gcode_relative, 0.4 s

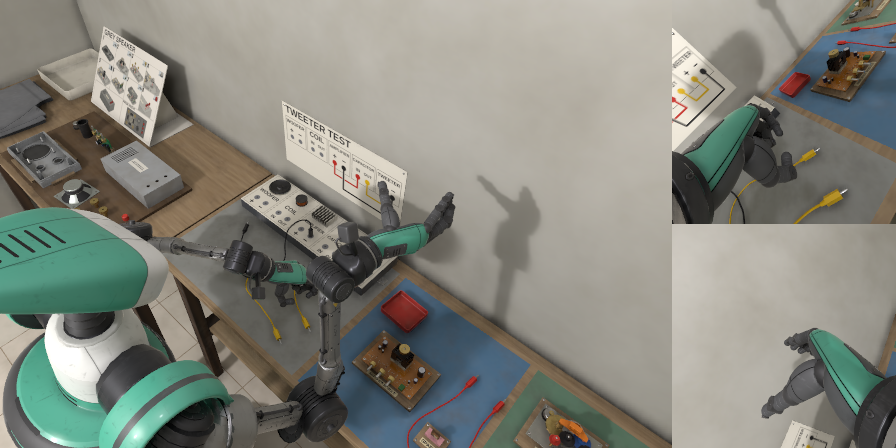R 563 -258 1337, 86 50 12, 51 -86 -5, 96, tips 15 -12 123, 21 106 124, 4 106 125, -13 107 122, -28 104 102. L 463 -43 892, 5 -17 -98, -89 44 -12, 16, tips 17 -25 106, 17 -69 108, 6 -44 74, -10 -40 66, -21 -39 59. Base. Camera 6 -599 1940, 49 47 -73, 70 -72 1

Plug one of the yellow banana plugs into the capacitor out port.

T2 G91 G1 X-8.4 Y-8.0 Z-35.8 A-6.9 B9.2 C3.9 S16.2
